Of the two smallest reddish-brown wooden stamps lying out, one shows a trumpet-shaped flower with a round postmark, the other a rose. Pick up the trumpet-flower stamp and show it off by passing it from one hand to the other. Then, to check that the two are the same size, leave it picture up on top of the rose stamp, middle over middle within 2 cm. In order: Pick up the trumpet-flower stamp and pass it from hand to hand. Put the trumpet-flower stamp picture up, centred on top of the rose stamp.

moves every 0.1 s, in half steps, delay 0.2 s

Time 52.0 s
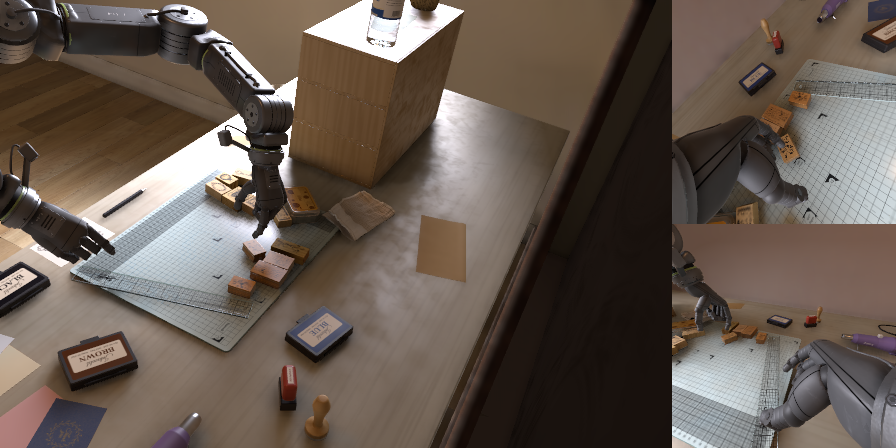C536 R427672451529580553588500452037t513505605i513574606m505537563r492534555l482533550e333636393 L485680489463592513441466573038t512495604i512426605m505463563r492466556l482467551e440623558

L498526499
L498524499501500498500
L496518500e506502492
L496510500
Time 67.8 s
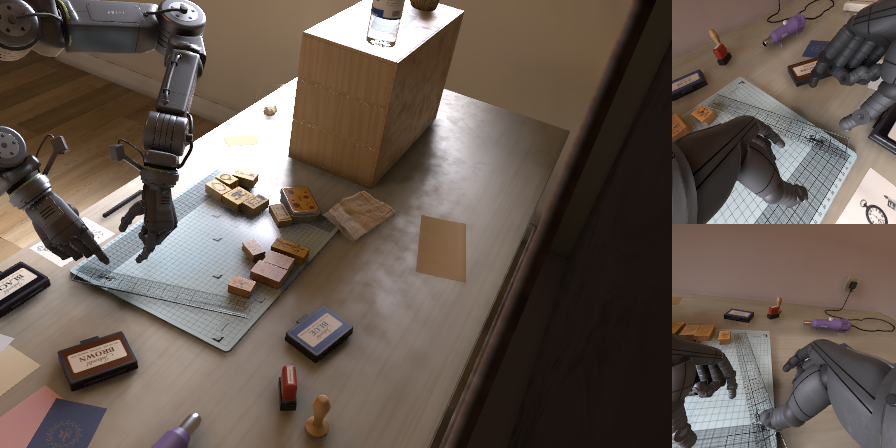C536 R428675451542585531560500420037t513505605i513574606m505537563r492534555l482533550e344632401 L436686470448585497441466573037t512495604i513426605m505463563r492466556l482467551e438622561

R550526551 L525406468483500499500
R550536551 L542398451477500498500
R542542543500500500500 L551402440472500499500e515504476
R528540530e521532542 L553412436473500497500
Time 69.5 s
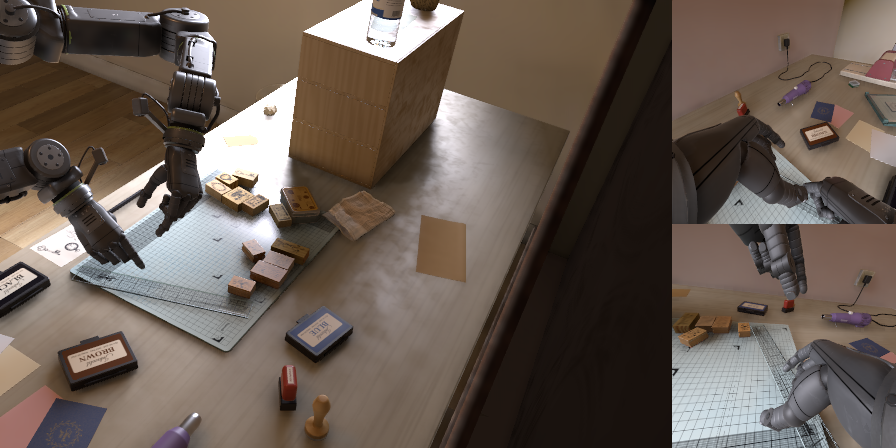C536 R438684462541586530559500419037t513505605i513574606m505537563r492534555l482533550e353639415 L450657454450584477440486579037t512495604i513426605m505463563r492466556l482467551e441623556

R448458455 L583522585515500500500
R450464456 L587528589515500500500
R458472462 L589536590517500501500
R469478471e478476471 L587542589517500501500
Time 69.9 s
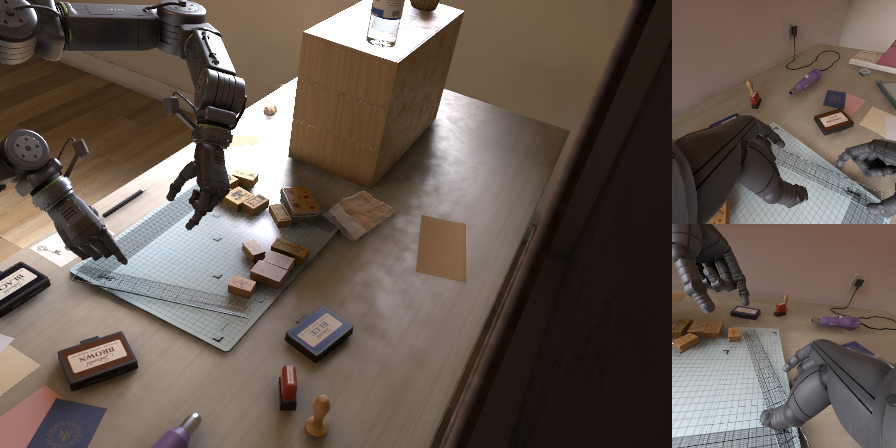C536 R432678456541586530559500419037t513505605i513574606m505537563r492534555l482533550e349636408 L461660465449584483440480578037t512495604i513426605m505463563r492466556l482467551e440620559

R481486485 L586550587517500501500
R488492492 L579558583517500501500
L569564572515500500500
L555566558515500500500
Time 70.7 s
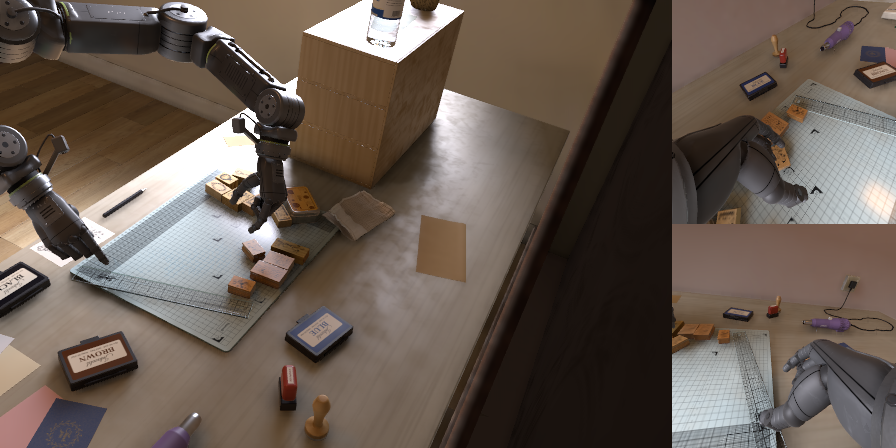C536 R427675451541586530559500419037t513505605i513574606m505537563r492534555l482533550e344632401 L484677488447585496441467574037t512495604i513426605m505463563r492466556l482467551e440622559

hold
hold
hold
L497506501
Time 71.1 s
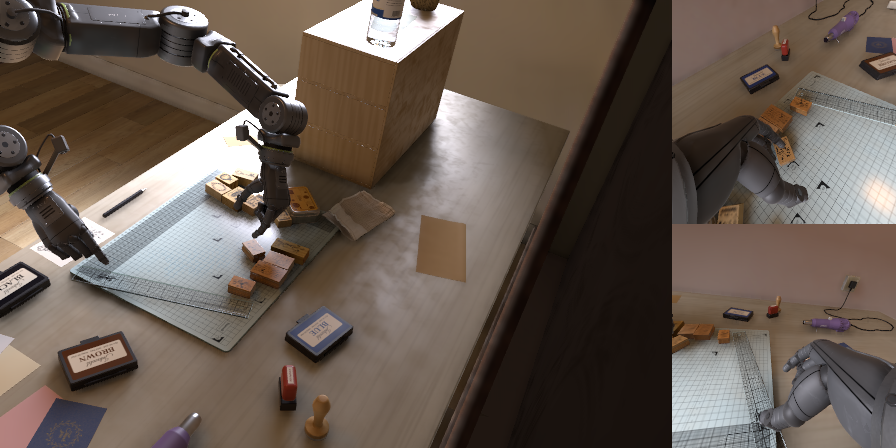C536 R427675451541586530559500419037t513505605i513574606m505537563r492534555l482533550e344632401 L485680490447585498441465573037t512495604i513426605m505463563r492466556l482467551e440624558

L497514501
L497522501
L497526501
L496524500
L496520500
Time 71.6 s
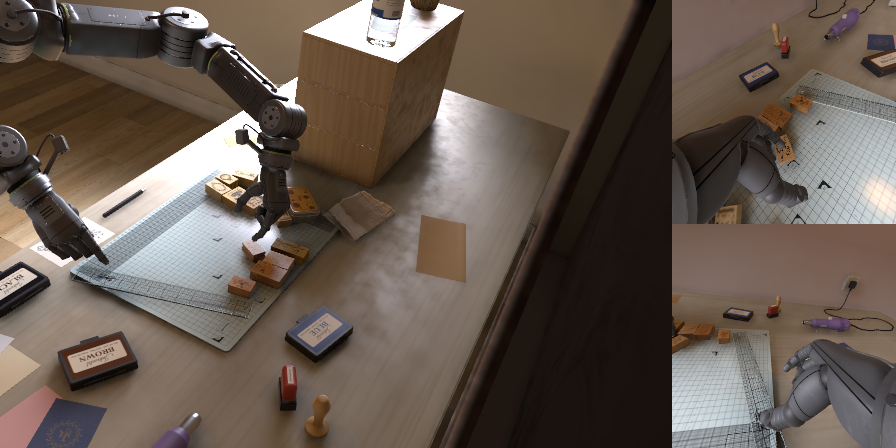C536 R427675451541586530559500419037t513505605i513574606m505537563r492534555l482533550e344632401 L485683490447585498441466573037t512495604i513426605m505463563r492466556l482467551e440624558

L497512501
L496504500
L487502499
L478502495
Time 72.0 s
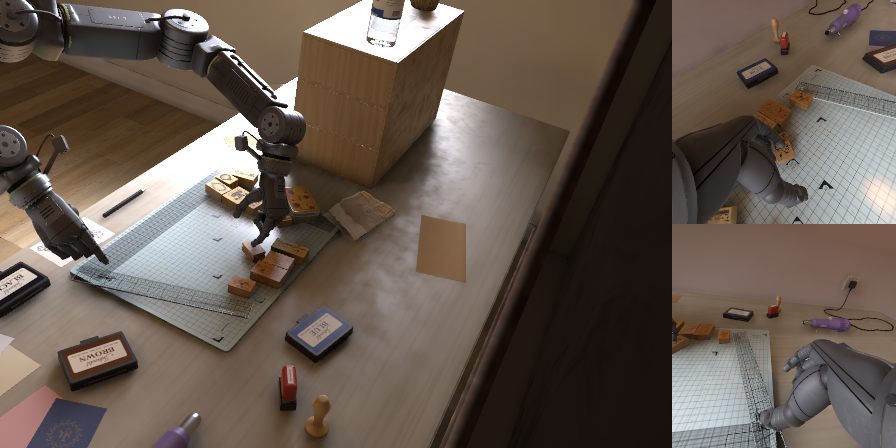C536 R427675451541586530559500419037t513505605i513574606m505537563r492534555l482533550e344632401 L485685490448585498441466573037t512495604i513427605m505463563r492466556l482467551e440625557

L464502488
L449502482
L435502478
L426502474
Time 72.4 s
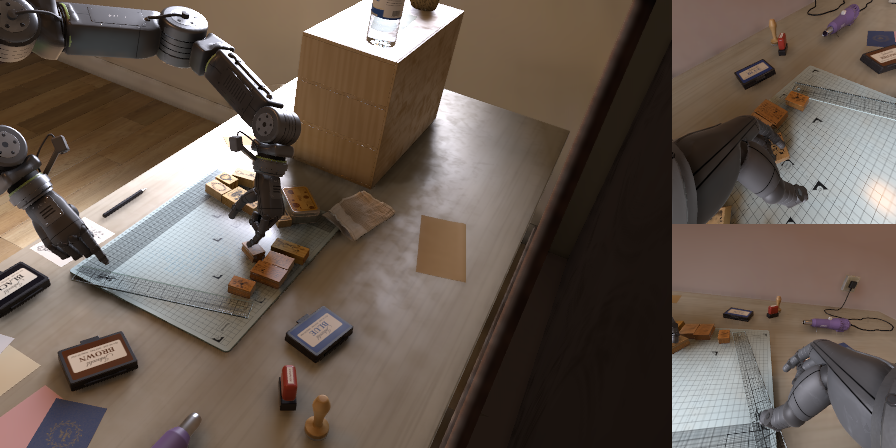C536 R427675451541586530559500419037t513505605i513574606m505537563r492534555l482533550e344632401 L482685488448585497441466573037t512495604i513427605m505463563r492466556l482467551e440624558

L421498471
R497498501 L417496470
L415498469
L417498470
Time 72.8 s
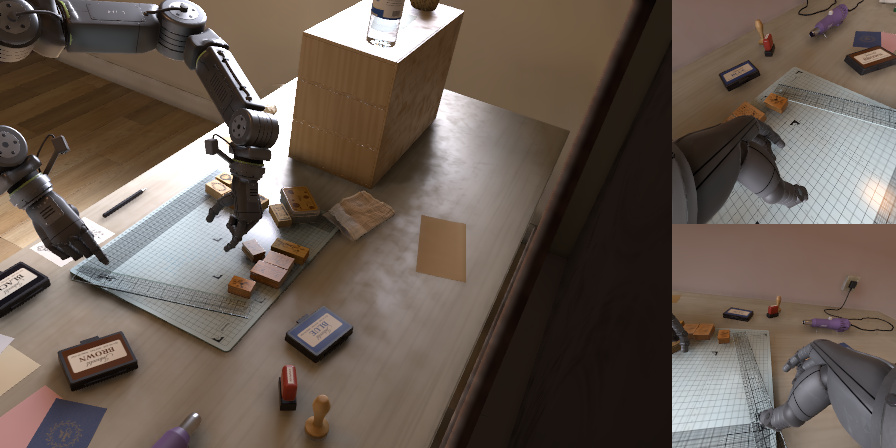C536 R427675451541586530559500419037t513505605i513574606m505537563r492534555l482533550e344632401 L471686484448585498441466573037t512495604i513426605m505463563r492466556l482467551e439622561

L417498470
L417498470
L417498470
L417498470
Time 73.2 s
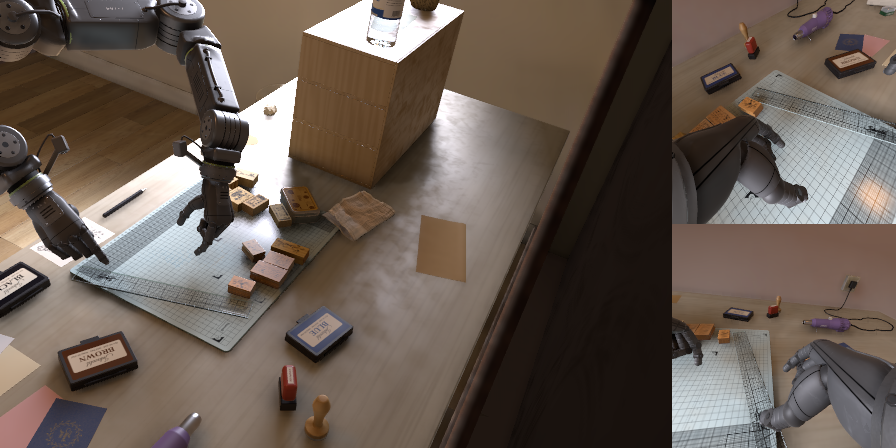C536 R427675451541586530559500419037t513505605i513574606m505537563r492534555l482533550e344632401 L459686479448585498441466573037t512495604i513426605m505463563r492466556l482467551e438620563

L417498470
L420498469
L427498472
L436498476
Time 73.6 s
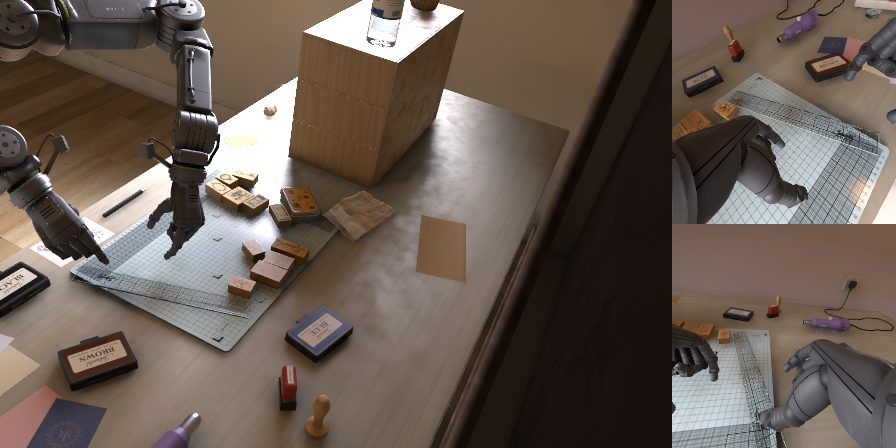C536 R427675451541586530559500419037t513505605i513574606m505537563r492534555l482533550e344632401 L446686474448585498441466573037t512495604i513426605m505463563r492466556l482467551e438620563

L449498482
R499498502 L464494486
R509502510 L478478490
R521506522 L493456490498500499500
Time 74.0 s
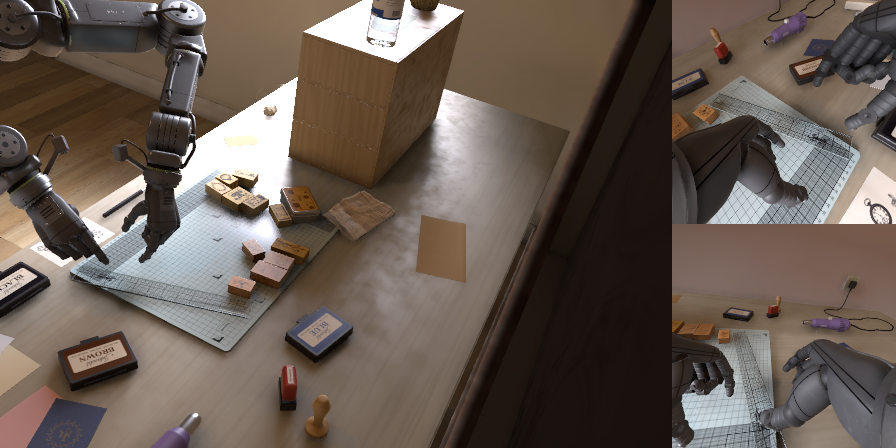C536 R427675451541586530559500419037t513505605i513574606m505537563r492534555l482533550e344632401 L437686470448585498441466573037t512495604i513426605m505463563r492466556l482467551e438622561

R538516539 L509428480492500499500
R550526551 L525406468483500499500
R550536549 L542398451475500498500
R542542543 L551400440471500496500
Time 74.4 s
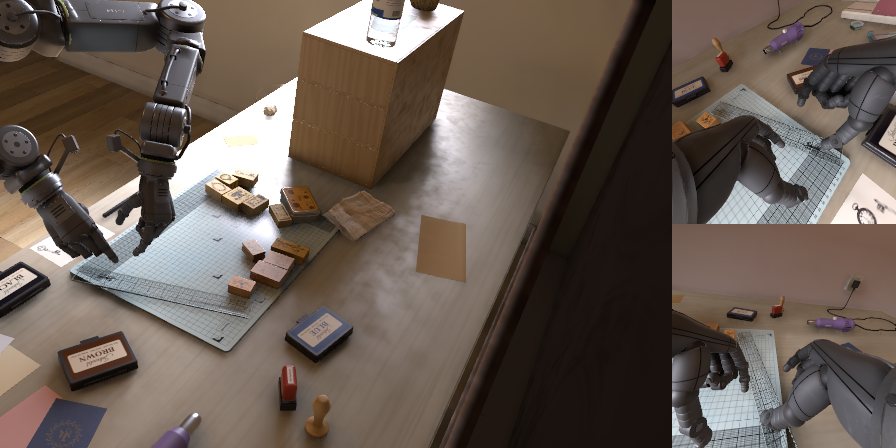C536 R431676455541586530559500419037t513505605i513574606m505537563r492534555l482533550e347633404 L436679468448585496441467574037t512495604i513426605m505463563r492466556l482467551e438621561

R528540530e521532542 L550412437473500497500
R516534518501500498500e509534528 L546424442475500498500
R507522510e502526516 L534440454481500498500e513510475
L524454467486500498500
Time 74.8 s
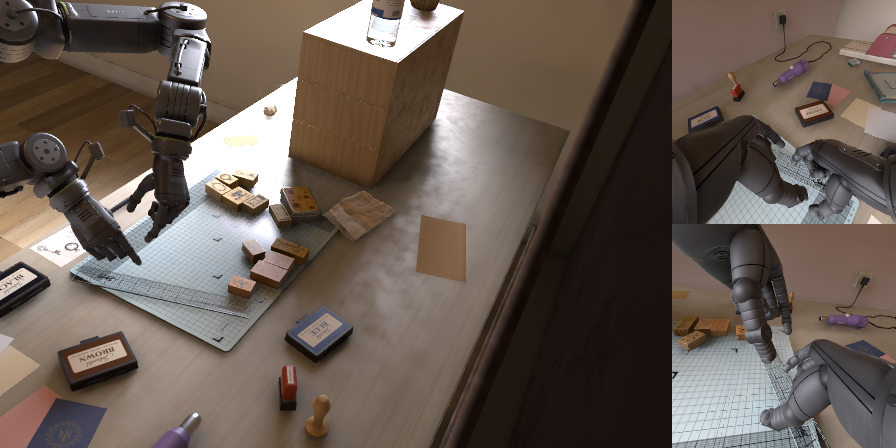C536 R438683461541586530559500419037t513505605i513574606m505537563r492534555l482533550e353636413 L444664459449585484440479577037t512495604i513426605m505463563r492466556l482467551e440622559

L513470482490500498500
hold
hold
hold
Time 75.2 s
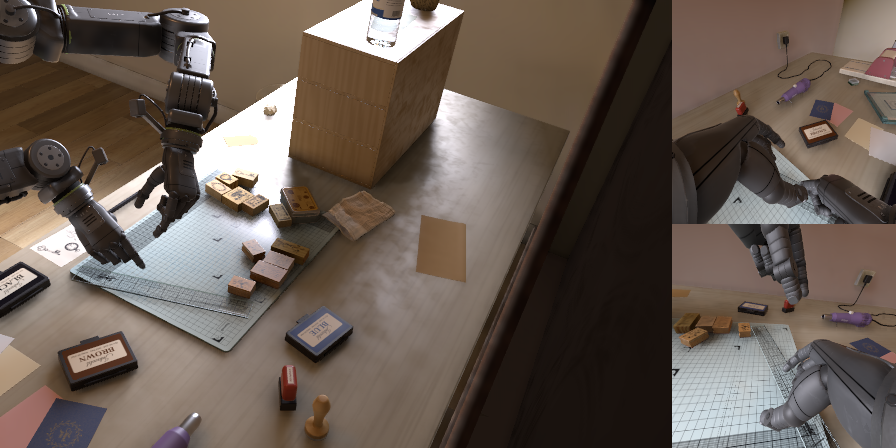C536 R439685462541586531559500419037t513505605i513574606m505537563r492534555l482533550e353639415 L449657454450584478440485579037t512495604i513426605m505463563r492466556l482467551e441623556

hold
R492488494 L511502514502500501500
R482474487 L528504530506500501500
R467462472 L553510554511500500500
R453456459 L571516571513500501500
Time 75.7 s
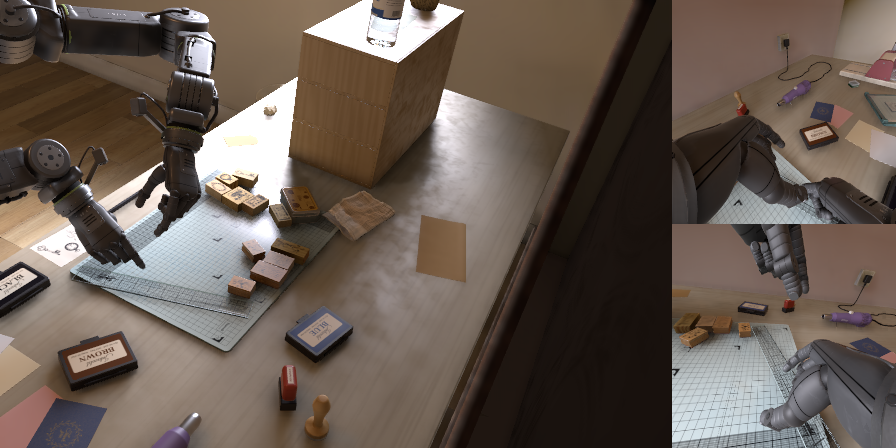C536 R439685462541586531559500419037t513505605i513574606m505537563r492534555l482533550e353639415 L449657454450584477440486579037t512495604i513426605m505463563r492466556l482467551e441623556

R449458453 L583524583514500502500
R450464456e463470446 L588528587515500500500
R459472464e471464456 L589534590515500500500
R468478473e478464466 L589542590517500501500
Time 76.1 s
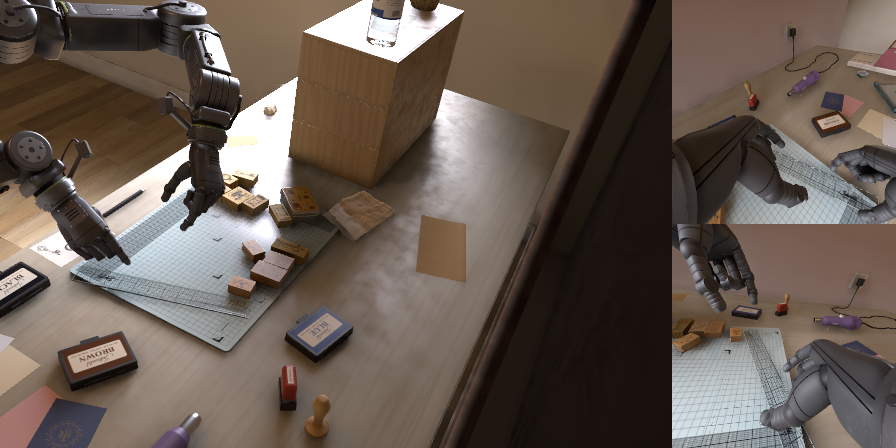C536 R433679457542586531559500419037t513505605i513574606m505537563r492534555l482533550e348636407 L459660463449584482440481578037t512495604i513426605m505463563r492466556l482467551e440620559

R479486484e490472483 L586552587517500501500
L582560582517500501500
L569564570517500501500
L555566558515500500500
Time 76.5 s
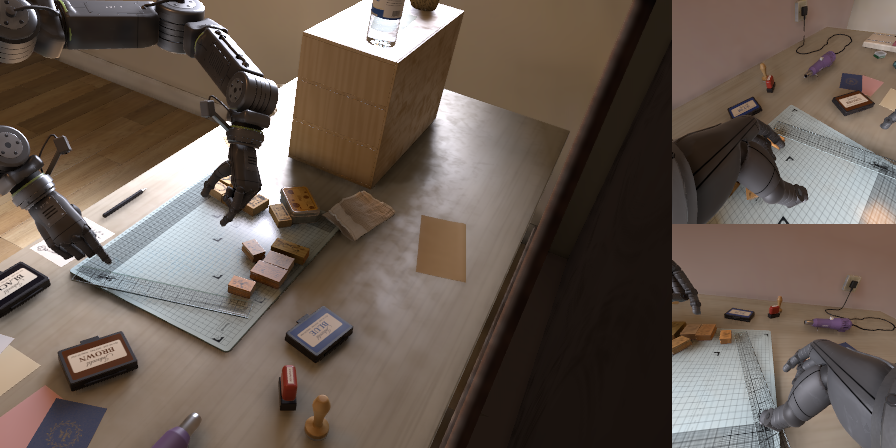C536 R428675452542586531559500419037t513505605i513574606m505537563r492534555l482533550e345631402 L473666477448585489441474576037t512495604i513426605m505463563r492466556l482467551e439619561

L537556540
L523546528507500499500
L511530516
hold
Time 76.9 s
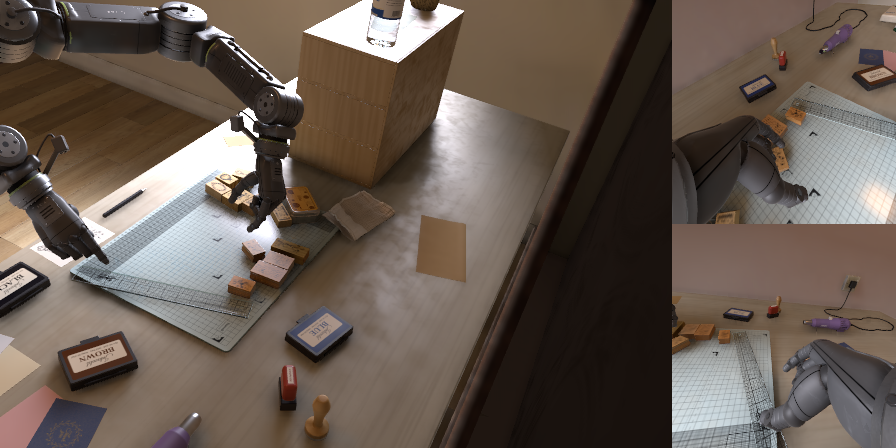C536 R427675451541586531559500419037t513505605i513574606m505537563r492534555l482533550e344630401 L483676488447585496441467574037t512495604i513426605m505463563r492466556l482467551e440622559

L501504503503500499500
hold
hold
hold
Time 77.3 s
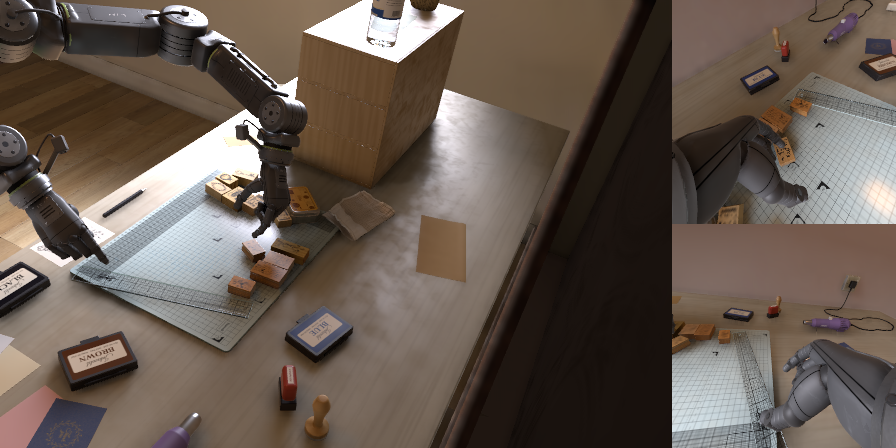C536 R427675452541586531559500419037t513505605i513574606m505537563r492534555l482533550e344630401 L485680490448585497441466573037t512495604i513426605m505463563r492466556l482467551e440624558

L496506500
L496516500
L496524500
L496526500
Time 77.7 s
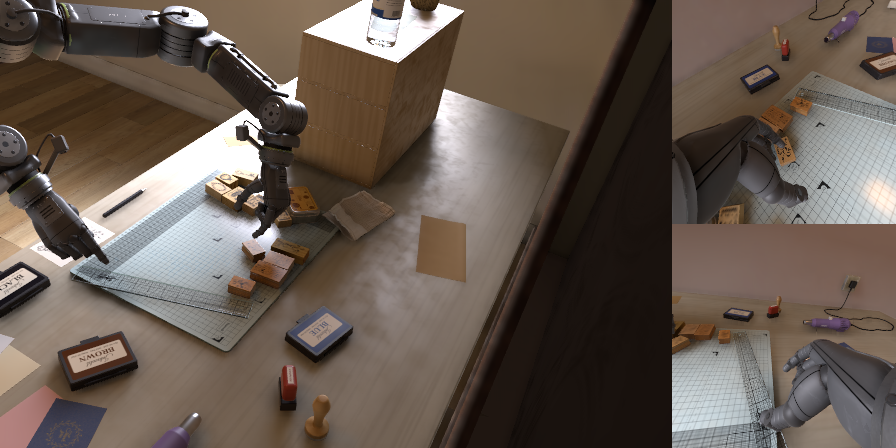C536 R427675452541586531559500419037t513505605i513574606m505537563r492534555l482533550e344630401 L485680490448585498441466573037t512495604i513426605m505463563r492466556l482467551e440624558

L496524500
L496520500
hold
hold
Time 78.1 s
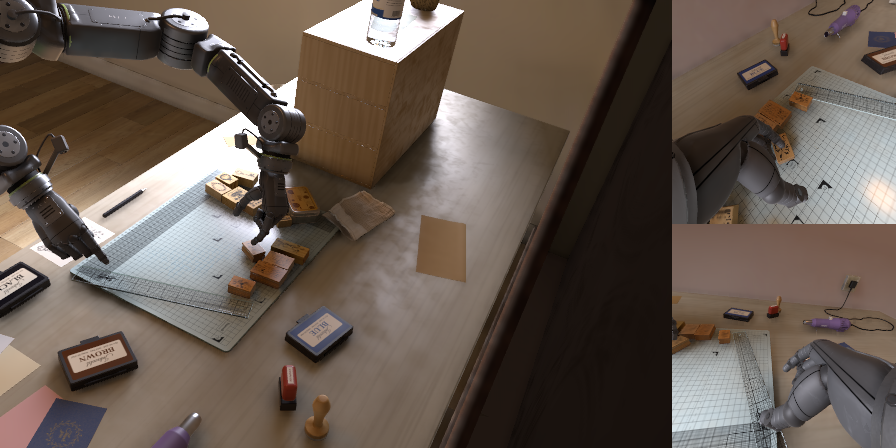C536 R427675452541586531559500419037t513505605i513574606m505537563r492534555l482533550e344630401 L485685490447585498441466573037t512495604i513426605m505463563r492466556l482467551e440625557

L488502497
L478502495
L464502488
L448502483
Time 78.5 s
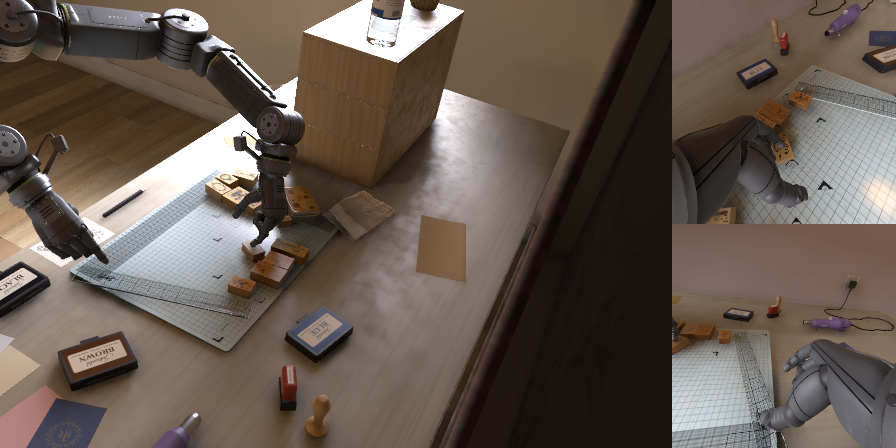C536 R427675452541586531559500419037t513505605i513574606m505537563r492534555l482533550e344630401 L484685489448585497441466573037t512495604i513427605m505463563r492466556l482467551e440625557

L435502478
L426502474
L421500471
L417498470
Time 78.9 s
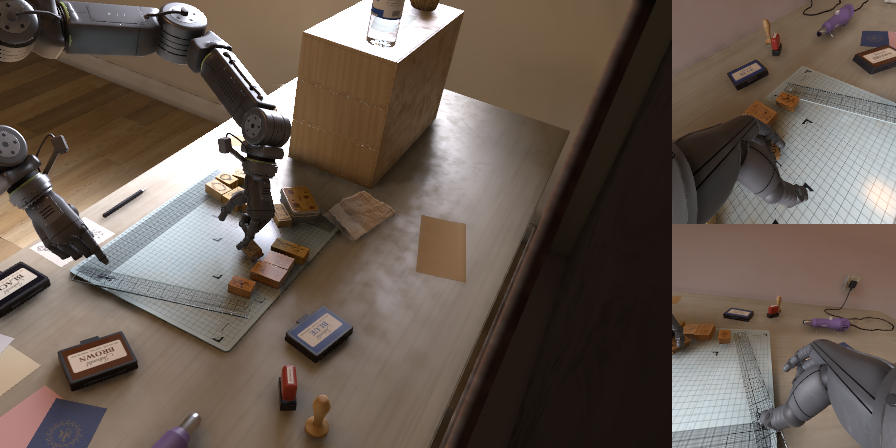C536 R427675452541586531559500419037t513505605i513574606m505537563r492534555l482533550e344630401 L477686486448585498441466573037t512495604i513426605m505463563r492466556l482467551e439623560

L415498469
L417496470
L417498470
L417498470
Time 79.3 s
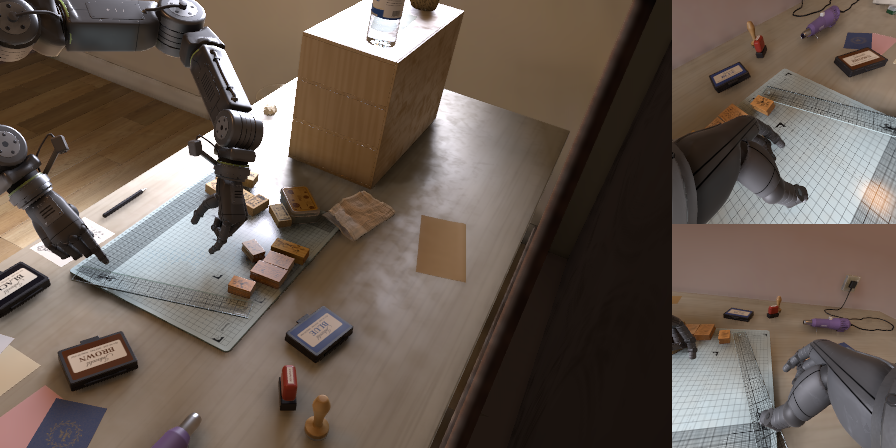C536 R427675452541586531559500419037t513505605i513574606m505537563r492534555l482533550e344630401 L465686481448585498441466573037t512495604i513426605m505463563r492466556l482467551e438621562

L417498470
L417498470
L417498470
L419498470
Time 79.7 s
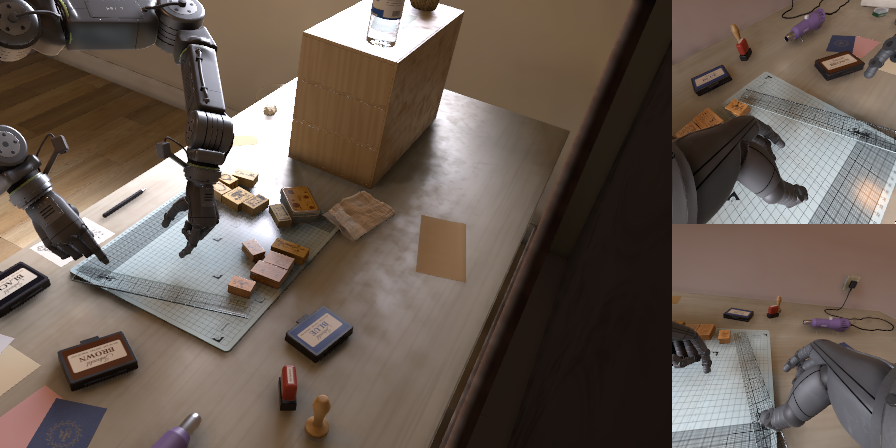C536 R427675452541586531559500419037t513505605i513574606m505537563r492534555l482533550e344630401 L452686476448585498441466573037t512495604i513426605m505463563r492466556l482467551e437620563

L427498472
L436498476
L451498482
R499498502 L464494486
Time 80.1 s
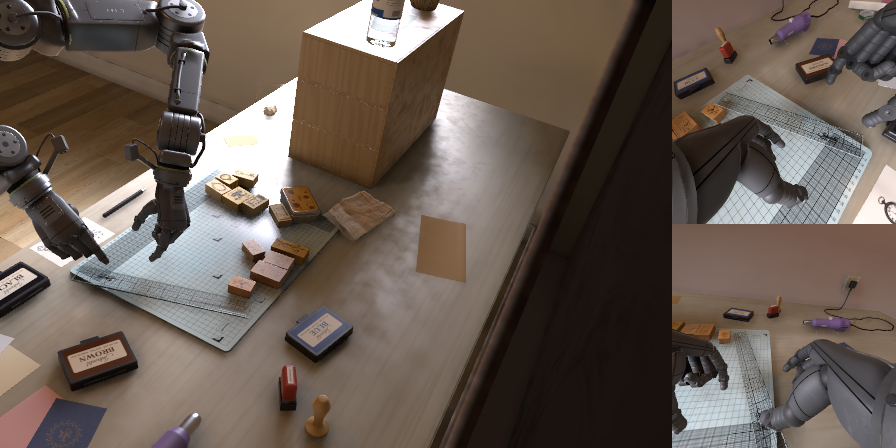C536 R427675452541586531559500419037t513505605i513574606m505537563r492534555l482533550e344630401 L441686472448585498441466573037t512495604i513426605m505463563r492466556l482467551e438621562

R509502510 L478478490
R521506521 L491456490498500499500
R538516537 L509426480492500499500
R550526549 L525406468483500499500
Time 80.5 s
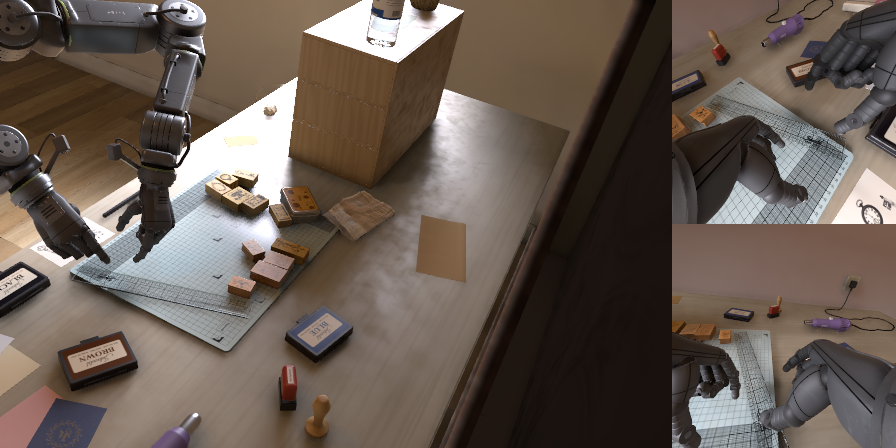C536 R428675452541586531559500419037t513505605i513574606m505537563r492534555l482533550e345630401 L435685469448585498441466573037t512495604i513426605m505463563r492466556l482467551e438622561

R550536549e537538558 L542398451475502498500
R542542543e528552556 L551402440470502498500
R528540530e514550541 L550412437473500497500
R516534518 L546424442475500498500
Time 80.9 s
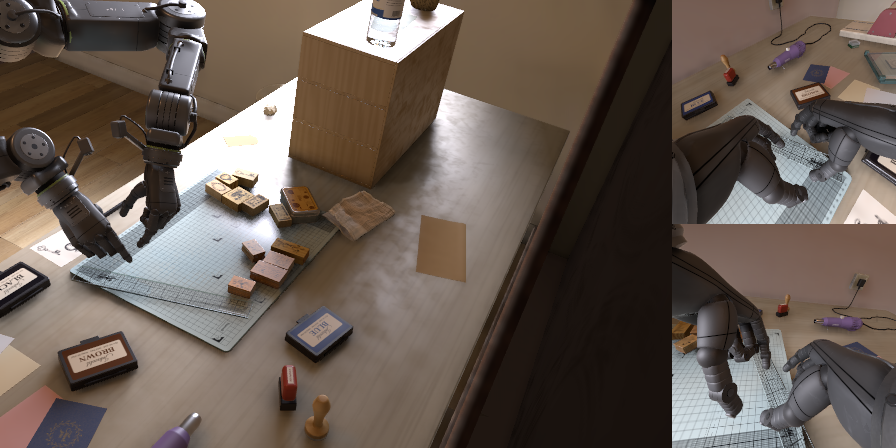C536 R436679459541586531559500420037t513505605i513574606m505537563r492534555l482533550e351632409 L440671464449585490441473576037t512495604i513426605m505463563r492466556l482467551e439621561

R507522510 L536440455481500498500
L525454469486500498500
L513470482
hold
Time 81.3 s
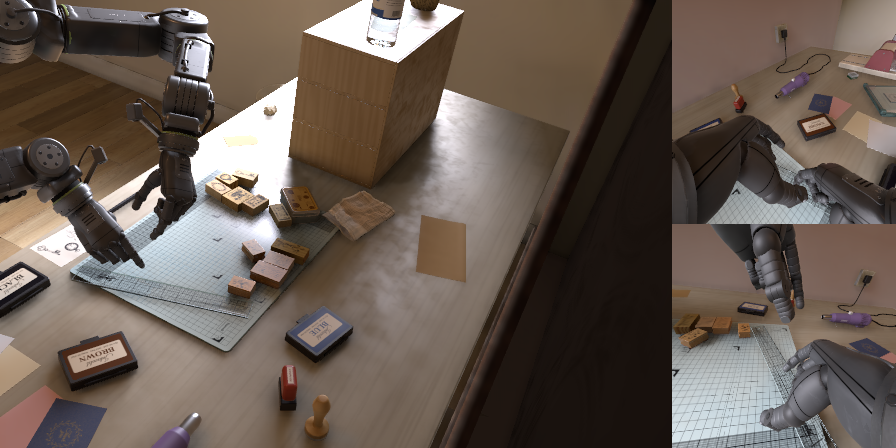C536 R439684462541586531559500419037t513505605i513574606m505537563r492534555l482533550e353639414 L447660455450584480441483579037t512495604i513426605m505463563r492466556l482467551e441624557

R497498501500498500500
L498498499498500499500
hold
hold
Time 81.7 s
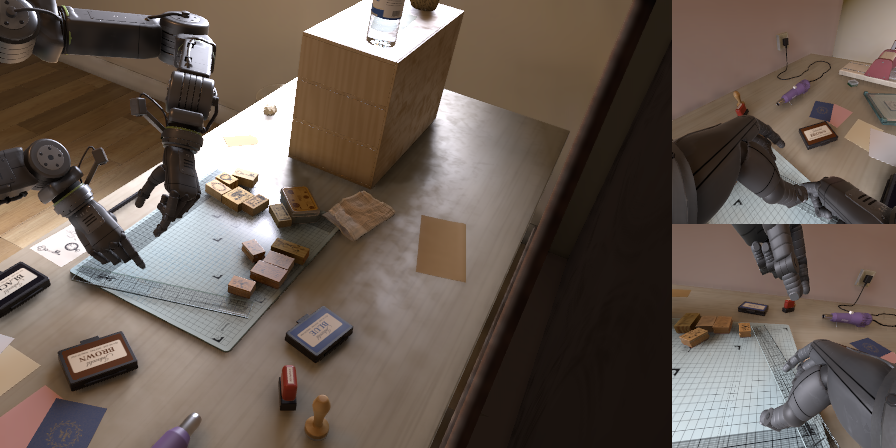C536 R439685462541586531560500420037t513505605i513574606m505537563r492534555l482533550e353639415 L449657453450584478441486579037t512495604i513426605m505463563r492466556l482467551e441624555

hold
R490488493 L511500514502500501500
R481476485 L528504530506500501500
R467462472 L553510554510500502500
R454456462 L570516573513500501500
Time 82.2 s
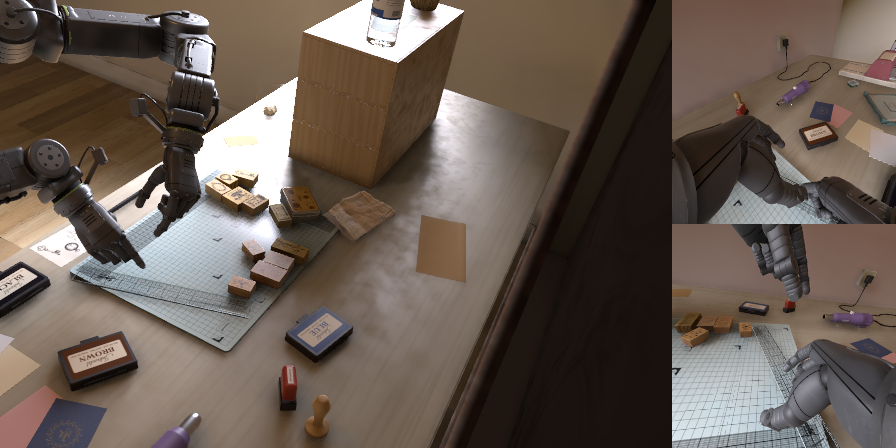C536 R439684462541586531560500420037t513505605i513574606m505537563r492534555l482533550e352639414 L449657454450584478441486579037t512495604i513426605m505463563r492466556l482467551e441624556

R448458455 L583522585514498502500
R450464456e463468446 L587528589515498500500
R458472462e472466459 L589536590515500500500
R468478473e481464470 L589542590515500500500
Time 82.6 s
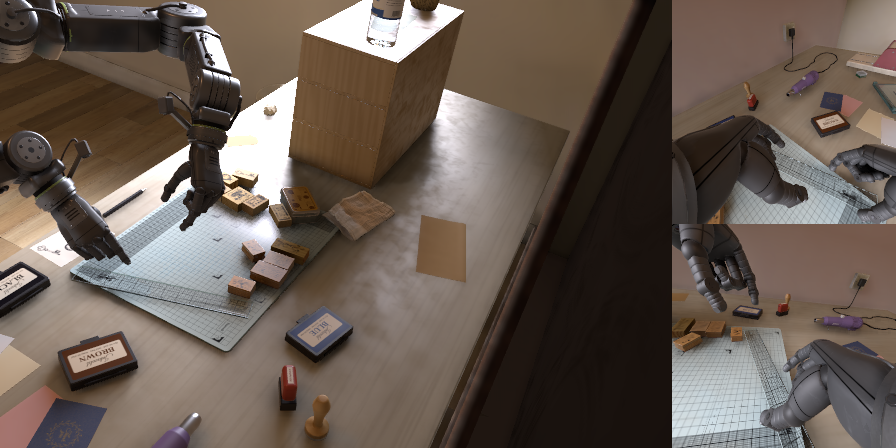C536 R433678457541586531560500420037t513505605i513574606m505537563r492534555l482533550e348636407 L459660463449584482441481578037t512495604i513426605m505463563r492466556l482467551e439621559

R479486484500500500500e488474482 L585552588517500501500
R488492492 L581558584517500501500
L567564571517500501500
L554566557515500500500
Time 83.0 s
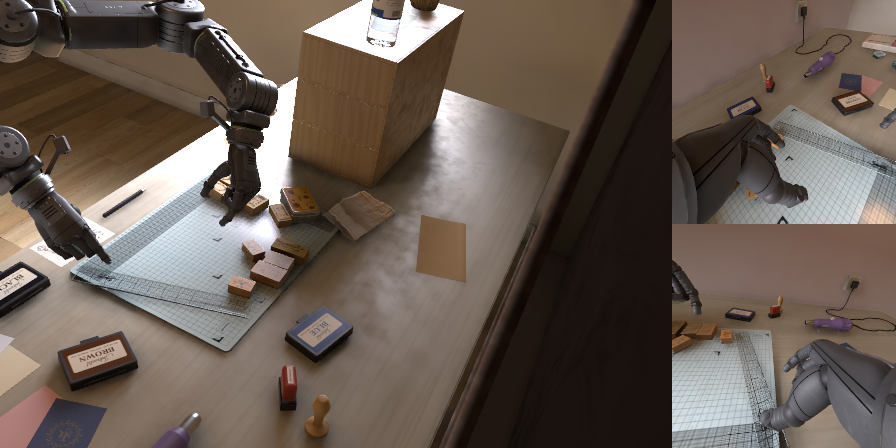C536 R428675452541586531560500420037t513505605i513574606m505537563r492534555l482533550e344631401 L473666478448585489441474576037t512495604i513426605m505463563r492466556l482467551e438619561

L537558540512500499500
L524546526509500500500
L511530516
hold
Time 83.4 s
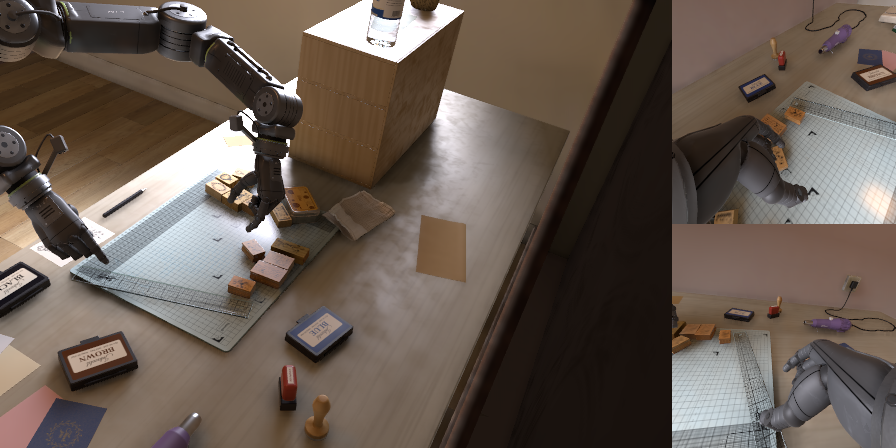C536 R427675451541586531560500420037t513505605i513574606m505537563r492534555l482533550e344630401 L483676488447585496441467574037t512495604i513426605m505463563r492466556l482467551e439623559

hold
hold
hold
L500506500499500497500
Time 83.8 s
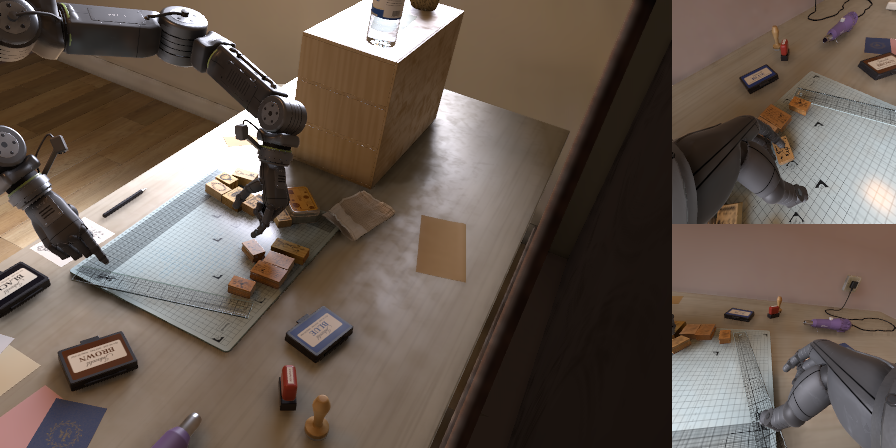C536 R427675451541586531560500420037t513505605i513574606m505537563r492534555l482533550e344630401 L484680490447585498441465573037t512495604i513426605m505463563r492466556l482467551e440624558

L500514500
L500522500
L498524499501500498500
L498524499
L498520499
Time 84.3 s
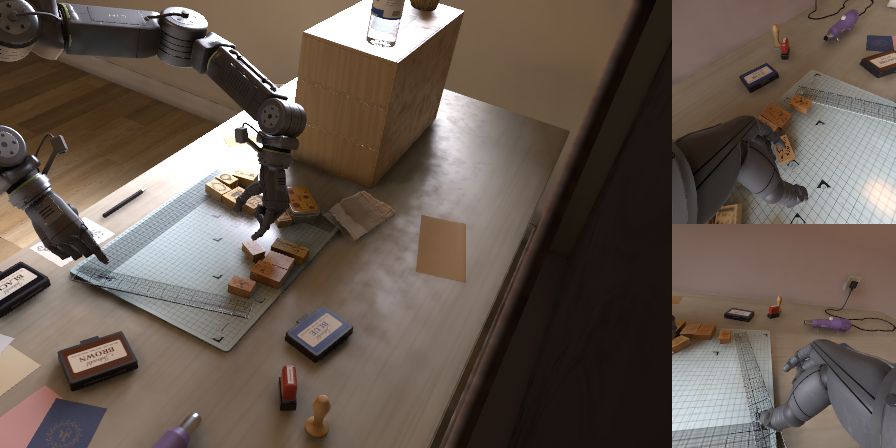C536 R427675451541586531560500420037t513505605i513574606m505537563r492534555l482533550e344630401 L485682490448585497441466573037t512495604i513426605m505463563r492466556l482467551e440625558

hold
L496504500
L488502497
L478502495
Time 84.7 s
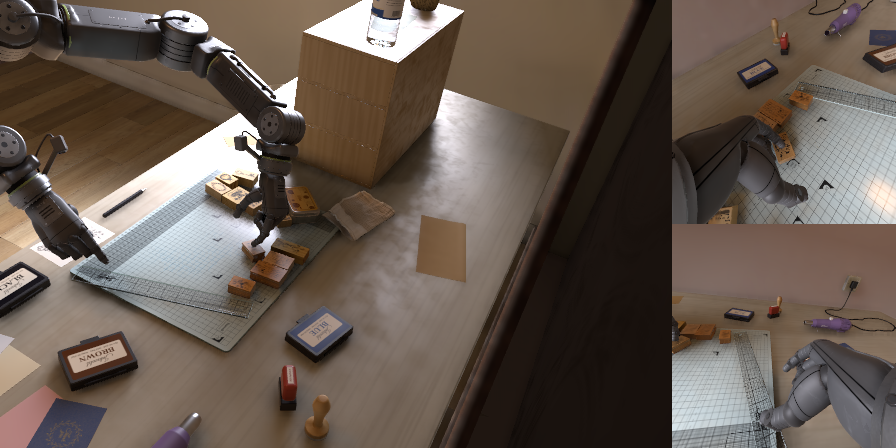C536 R427674451541586531560500420037t513505605i513574606m505537563r492534555l482533550e344630401 L485685490448585498441466573037t512495604i513427605m505463563r492466556l482467551e440626557

L464502488
L448502483
L434502477
L425504473
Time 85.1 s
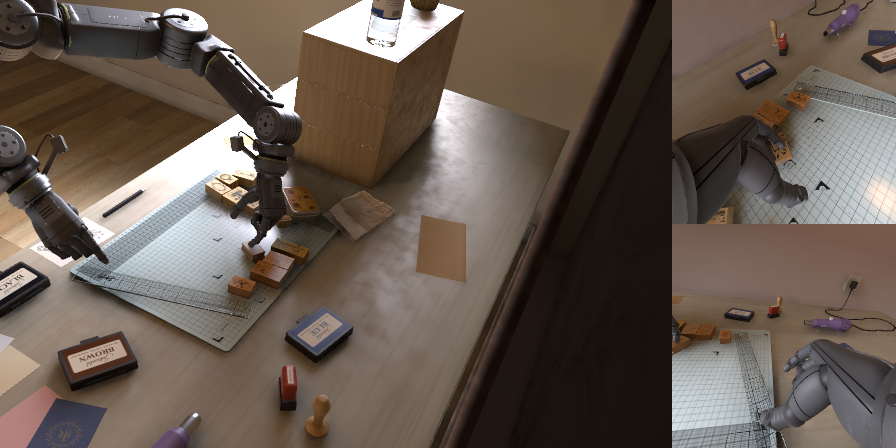C536 R427675451541586531560500420037t513505605i513574606m505537563r492534555l482533550e344630401 L483685489449586497441467573037t512495604i512427605m505463563r492466556l482467551e440625558

L421500471
L419498470
L417498470
L417498470
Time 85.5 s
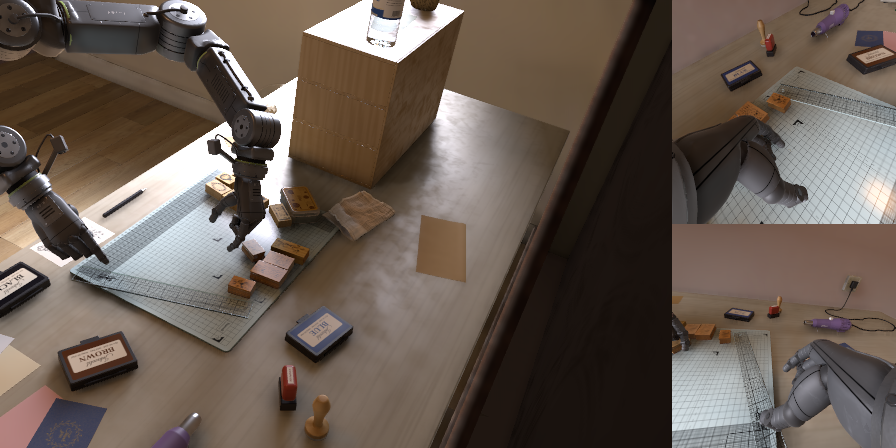C536 R427675451541586531560500420037t513505605i513574606m505537563r492534555l482533550e344630401 L473686485449586498441466573037t512495604i513426605m505463563r492466556l482467551e438622561

L417498470
L417498470
L417498470
L417498470
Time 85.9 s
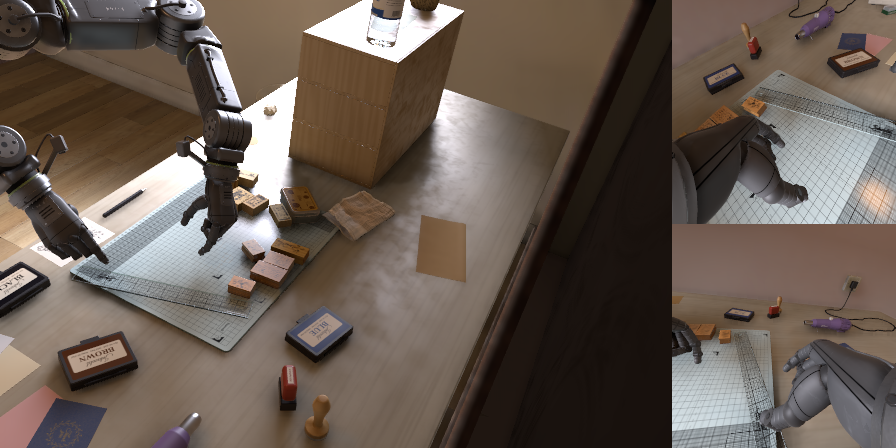C536 R427675451541586531560500420037t513505605i513574606m505537563r492534555l482533550e344630401 L460686480449586498441466573037t512495604i513426605m505463563r492466556l482467551e437620563

L418498468
L420498469
L425498471
L436498476
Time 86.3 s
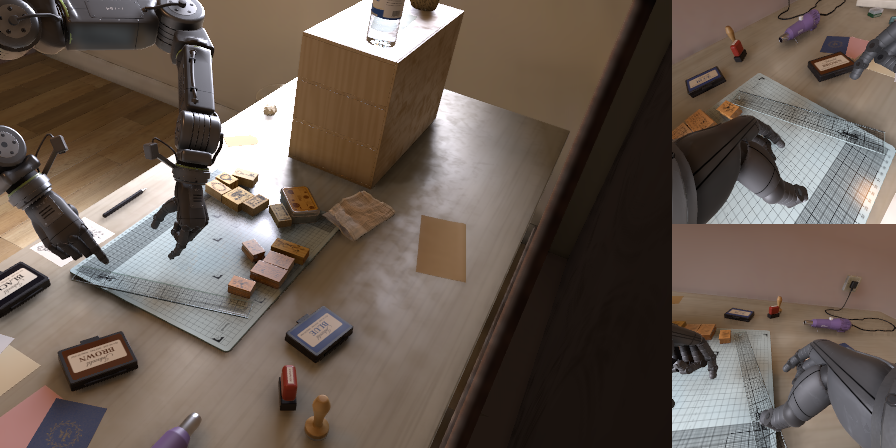C536 R427675451541586531560500420037t513505605i513574606m505537563r492534555l482533550e344630401 L448686475449586498441466573037t512495604i513426605m505463563r492466556l482467551e437620563

L451498482
R499498502 L464494486
R509502510 L478478490
R521506522 L491456490
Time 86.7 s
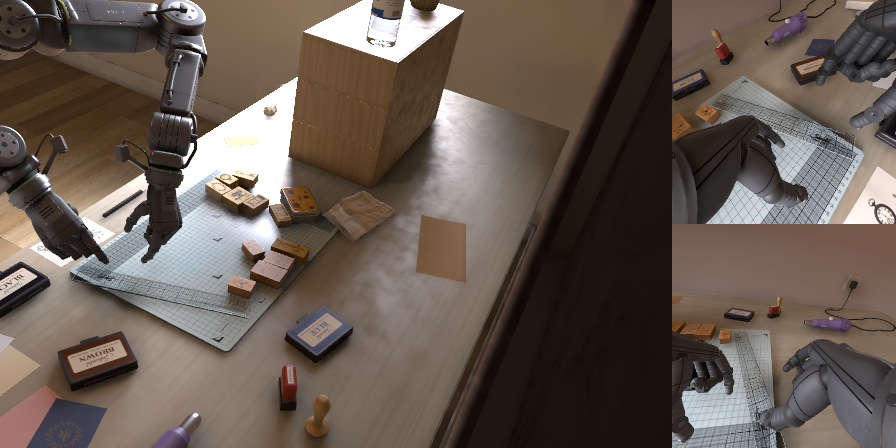C536 R427675451541586531560500420037t513505605i513574606m505537563r492534555l482533550e344630401 L438686471449586498441466573037t512495604i513426605m505463563r492466556l482467551e438622562

R538516537 L509428480491500500500
R550526549 L525406468483500499500
R550536549e542538563 L542398451475500498500
R542542543498502499500e530552560 L549400439471500496500e512506479
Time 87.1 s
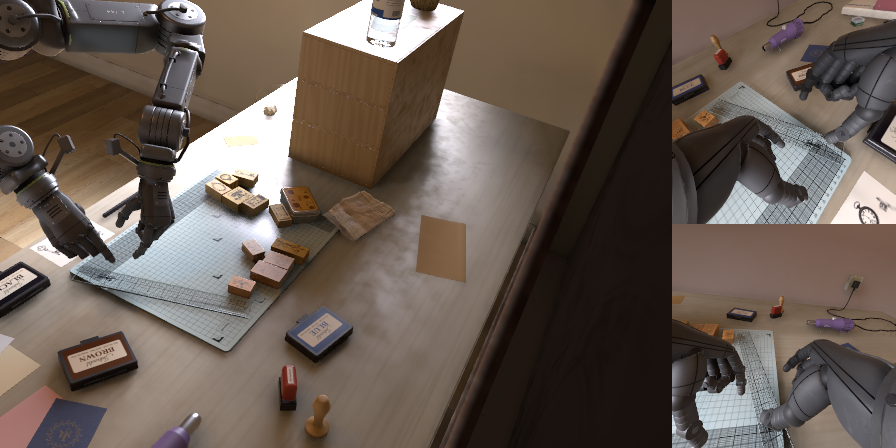C536 R430676454541586531560500420037t513505605i513574606m505537563r492534555l482533550e347631404 L436681468448586497441467573037t512495604i513426605m505463563r492466556l482467551e438622561

R528542530e519550546 L550412437473500497500e515512472
R518534519e509538533 L546424442475500498500
R507522510e505522518 L536440455481500498500
R502510505 L525454469486500498500
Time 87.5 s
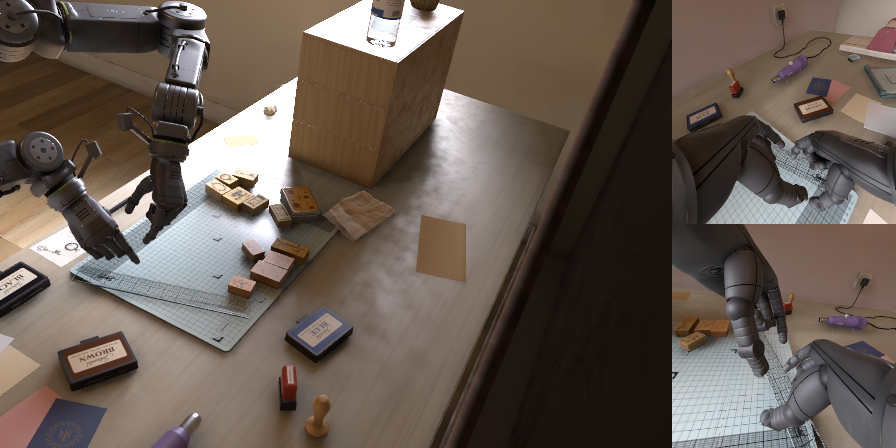C536 R437682461541586530560500420037t513505605i513574606m505537563r492534555l482533550e352637413 L444666460450585486440478577037t512495604i513426605m505463563r492466556l482467551e440622559

R499504502 L513470482490500498500
hold
hold
hold
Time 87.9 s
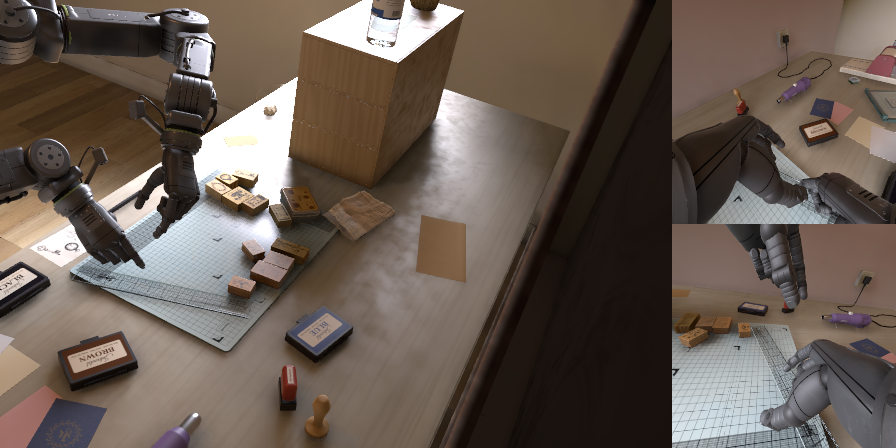C536 R439685462541586530559500419037t513505605i513574606m505537563r492534555l482533550e353639415 L449658454451584478440485579037t512495604i513426605m505463563r492466556l482467551e441623556

hold
hold
R489486495 L511502514502500501500
R480474487 L528506530506500501500
R467462472 L553512554510500502500
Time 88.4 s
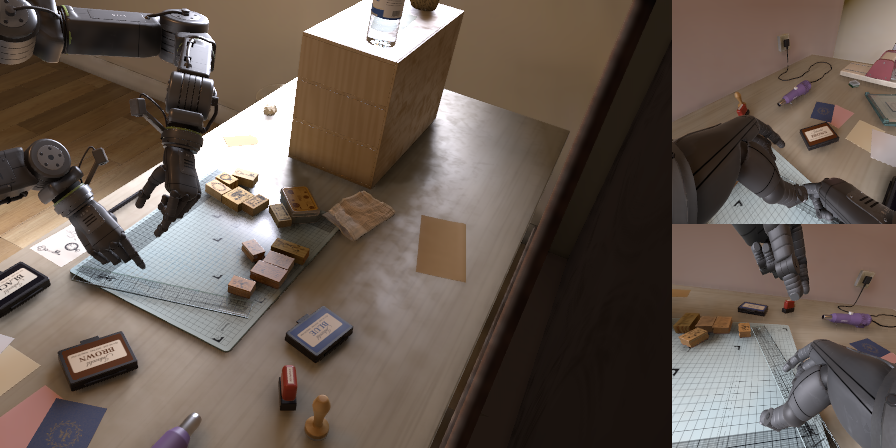C536 R439685462542586530559500419037t513505605i513574606m505537563r492534555l482533550e353640415 L449657453451584477440487579037t512495604i513426605m505463563r492466556l482467551e441623556

R454456460 L570516573513500501500
R449458453 L583522585514500502500
R450464456 L587528589515500500500
R457472463 L589534590517500501500
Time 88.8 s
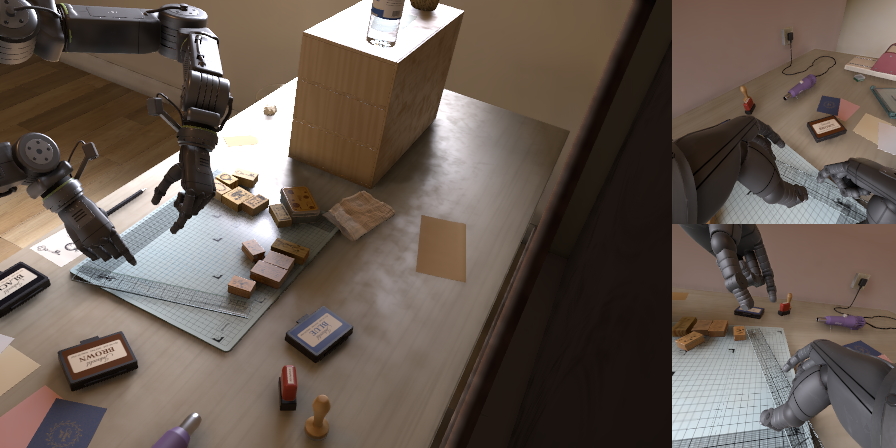C536 R435680459542586530559500419037t513505605i513574606m505537563r492534555l482533550e350637410 L456659460450584480440483578037t512495604i513426605m505463563r492466556l482467551e440621558

R468478473e475476467 L587542589517500501500
R481486483e487480481 L585550588517500501500
Re495484491 L579560583517500501500
L569564572517500501500
